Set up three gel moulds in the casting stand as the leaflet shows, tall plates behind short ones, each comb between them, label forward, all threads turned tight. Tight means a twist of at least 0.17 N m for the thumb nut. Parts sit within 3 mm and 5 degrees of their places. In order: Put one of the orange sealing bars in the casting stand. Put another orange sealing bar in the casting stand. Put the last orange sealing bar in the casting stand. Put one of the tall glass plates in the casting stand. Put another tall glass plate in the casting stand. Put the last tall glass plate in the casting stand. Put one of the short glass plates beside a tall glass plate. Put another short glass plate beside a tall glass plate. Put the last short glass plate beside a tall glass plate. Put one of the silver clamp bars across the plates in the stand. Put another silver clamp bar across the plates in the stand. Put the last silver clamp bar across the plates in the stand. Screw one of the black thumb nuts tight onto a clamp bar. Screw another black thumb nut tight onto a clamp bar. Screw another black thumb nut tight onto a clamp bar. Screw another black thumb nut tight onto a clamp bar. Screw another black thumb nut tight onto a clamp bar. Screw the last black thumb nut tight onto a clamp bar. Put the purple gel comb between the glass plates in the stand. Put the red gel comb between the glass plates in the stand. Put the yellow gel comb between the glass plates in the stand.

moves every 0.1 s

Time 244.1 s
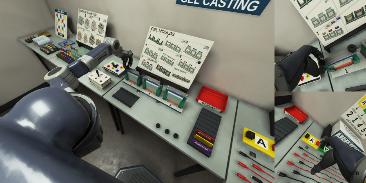C549 R637605261500600500560500580096t515488623i521606624m504606625r487607622l472604602e610595174 L484623418500600500451500413034t515478624i524429625m506429625r490459563l478460558e426578331 E537549

L500498499r500500502l501500501
L500497499r500500502l501500501
L500491499l500500501
L500485498r500500501
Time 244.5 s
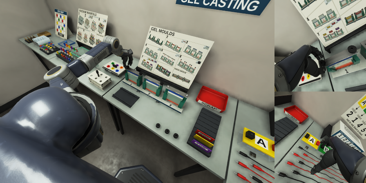C549 R637605261500600500560500580096t515488623i521606624m504606625r487607622l472604602e610595174 L484621418500600500451500413034t515478624i524429625m506429625r490459565l479461560e426578332 E537549

L505485490500502500500
L510490480500504500500
L518492468501507500500e490499493
L524494456500509500500e488499491
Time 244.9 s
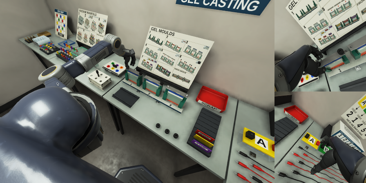C549 R637605261500600500560500580096t515488623i521606624m504606625r487607622l472604602e610595174 L490617407500600501444501417034t515478624i524429625m506429625r490459565l478461560e423576330 E537549

L526498450500511500500e489505490
L525503448500513500500e489507489
L524510447500514500500e491511489
L522514447500515499500e493513489
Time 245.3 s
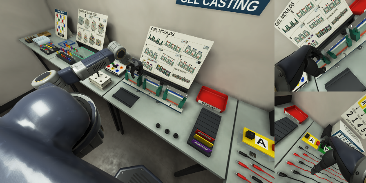C549 R637605261500600500560500580096t515488623i521606624m504606625r487607622l472604602e610594174 L502619384500600502429501430034t515478624i524429625m506429625r490459565l478461560e418579325 E537549

L521518447500516499500e493515488
L520519448500515499500e496516489
L520520448500515499500e499516491
L520520448500516499500e501514493
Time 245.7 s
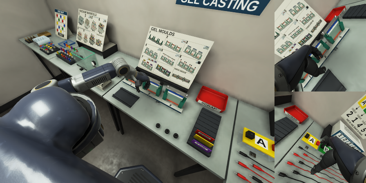C549 R638605261500600500560500580096t515488623i521606624m504606625r487607622l472604602e610594174 L511628362502600502414503449034t515478624i524429625m506429625r490459565l478461560e416586320 E537549

L520519448500516499500
L520518448500515500500
L521517448499514500500
L522516448499513499500
